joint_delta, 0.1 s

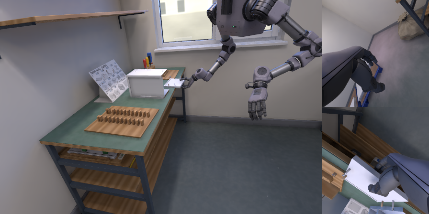R joints -36 10 85 -75 -31 -74, 257 -433 809, 79 -62 0, -4 -6 -100, 35, tips 15 22 124, 23 72 125, 5 72 125, -13 72 121, -33 73 109. L joints -52 24 122 -39 -55 60, 200 446 900, -5 40 -92, -90 -42 -13, 65, tips 15 -6 124, 24 -87 125, 5 -87 125, -14 -86 122, -36 -87 109. Torso joints 559. Base. Camera 856 1059 1417, -21 -86 -47, -95 30 -11

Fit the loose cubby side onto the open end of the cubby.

R503501499505500496500t500500500i500500500m500500500r500500500l500500500 L500500500501500500499t500500500i500500500m500500500r500500500l499500499 B500500500
